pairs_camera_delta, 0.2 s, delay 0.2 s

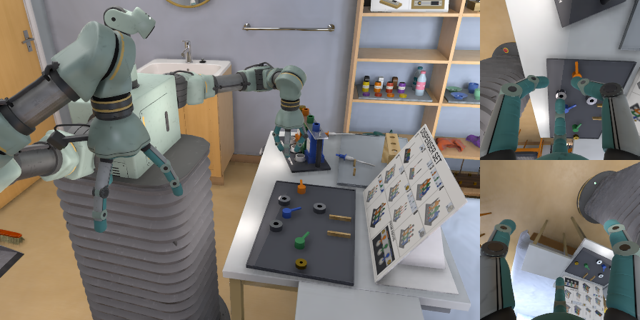R -189 60 667, 2 88 47, 30 -45 84, 142, tips 0 -82 147, 71 41 147, -71 41 147. L 163 -35 1311, 2 88 48, 96 -16 24, 42, tips 0 29 146, 25 -14 146, -25 -14 146. Base. Camera 1537, -2 -88 -47

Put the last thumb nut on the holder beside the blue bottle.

R: position x=+0 y=+0 z=+0 thumb thumb_x=+0 thumb_y=+0 thumb_z=+0 | L: position x=-11 y=+75 z=-95 rotation rx=-0.7 ry=-15.0 rz=-7.8 grip=-1 thumb thumb_x=+0 thumb_y=+0 thumb_z=+0 index index_x=+0 index_y=+0 index_z=+0 middle middle_x=+1 middle_y=+0 middle_z=+0 | base forward=+0 left=+0 turn_left=+0.0
